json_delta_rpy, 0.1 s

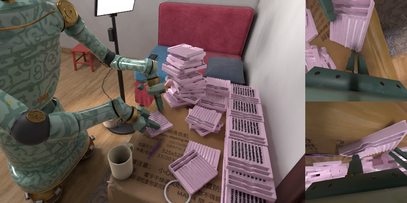R 669 98 29, 66 41 -63, -53 85 0, 0. L 641 237 23, 39 -32 -86, -68 54 -50, 10. Camera 843 -445 606, -27 75 -61, 94 34 0

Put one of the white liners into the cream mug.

{"right": {"position": {"x": 0.1, "y": 0.0, "z": 0.0}}, "left": {"position": {"x": -0.1, "y": -0.3, "z": -0.1}}}
